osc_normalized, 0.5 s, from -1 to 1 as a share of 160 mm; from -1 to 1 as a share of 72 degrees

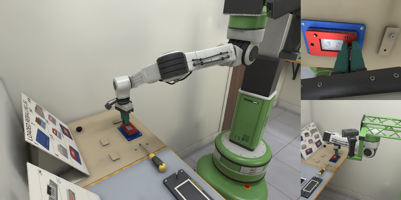R 703 -399 46, 0 0 -100, 7 -100 0, 8. Base. Camera 1189 315 630, -61 -64 -47, -71 70 -3

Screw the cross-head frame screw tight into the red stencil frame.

[0.000, 0.000, 0.000, -0.001, -0.006, -0.826, 0.99, 0.000, 0.000, 0.000]
